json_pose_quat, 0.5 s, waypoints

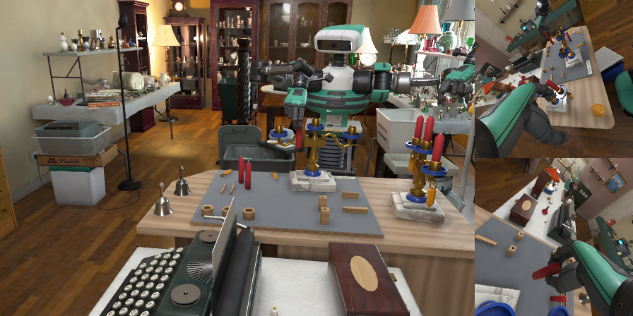R 636 -141 291, 2 -2 -100, 99 -10 2, 14, tips 16 31 124, 23 62 125, 6 58 125, -10 43 56, -22 42 50. L 423 414 372, -2 3 -100, -53 85 4, 76, tips 15 -1 124, 24 -92 125, 6 -93 125, -10 -40 66, -21 -39 59. Base. Camera 1972 -55 609, -92 -22 -32, -23 97 0
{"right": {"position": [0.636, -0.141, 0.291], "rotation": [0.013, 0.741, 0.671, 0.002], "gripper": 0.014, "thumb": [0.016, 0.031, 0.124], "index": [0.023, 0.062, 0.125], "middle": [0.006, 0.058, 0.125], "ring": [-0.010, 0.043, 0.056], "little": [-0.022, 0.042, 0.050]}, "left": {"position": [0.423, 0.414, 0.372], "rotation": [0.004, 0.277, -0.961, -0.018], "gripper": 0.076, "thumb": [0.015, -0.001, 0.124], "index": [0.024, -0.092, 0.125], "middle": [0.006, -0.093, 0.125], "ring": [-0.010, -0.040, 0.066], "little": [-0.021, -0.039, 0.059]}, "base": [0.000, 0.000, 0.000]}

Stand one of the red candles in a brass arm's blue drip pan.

{"right": {"position": [0.543, 0.016, 0.366], "rotation": [0.016, 0.596, 0.803, 0.003], "gripper": 0.000, "thumb": [0.017, 0.051, 0.117], "index": [0.022, 0.053, 0.122], "middle": [0.006, 0.048, 0.121]}, "left": {"rotation": [0.003, 0.277, -0.961, -0.018], "thumb": [0.015, -0.002, 0.124]}}
